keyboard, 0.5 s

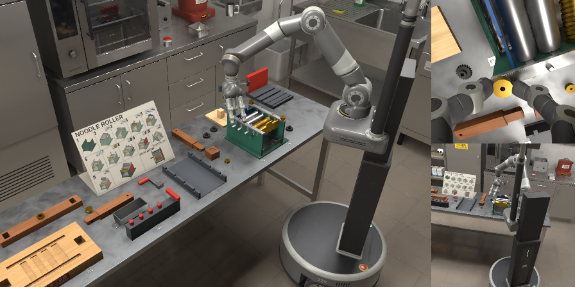R 82 1092 1773, 0 100 0, 33 0 -94, 20, tips 0 -24 175, 30 113 167, 0 20 177, -30 111 168. Base. Camera 2115, 0 59 81, 100 -1 0

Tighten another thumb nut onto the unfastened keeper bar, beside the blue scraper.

> e57 x14 thumb 0 -5 1 index 0 -3 1 middle 0 6 3 ring 0 -3 2
